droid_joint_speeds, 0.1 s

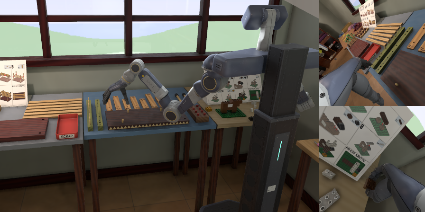R joints 77 49 -51 79 47 -73 -13, 494 -528 70, 1 -1 -100, 99 -16 1, 25, tips 15 26 124, 23 67 125, 7 67 125, -10 42 56, -22 42 51. L joints 34 48 16 90 -18 -98 3, 433 579 167, 0 0 -100, -50 -87 0, 96, tips 15 12 123, 21 -106 124, 4 -106 125, -13 -107 122, -28 -104 102. Torso joints 524. Base. Camera -1062 970 804, 85 -36 -39, -38 -92 3

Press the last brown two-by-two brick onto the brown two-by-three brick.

[0.16, -0.34, -0.12, 0.96, -0.29, -0.46, 0.48, 0.89, 0.000, 0.000, 0.000, 0.000, 0.000, 0.000, 0.000, 0.000, 0.000, 0.000, 0.000, 0.000, 0.000, 0.000, 0.000, 0.00, 0.00, 0.00, 0.00, 0.00, 0.00, 0.00, 0.00, 0.000, 0.000, 0.000, 0.000, 0.000, 0.000, 0.000, 0.000, 0.000, 0.000, 0.000, 0.000, 0.000, 0.000, 0.000, 0.000, 0.000, 0.000, 0.00]
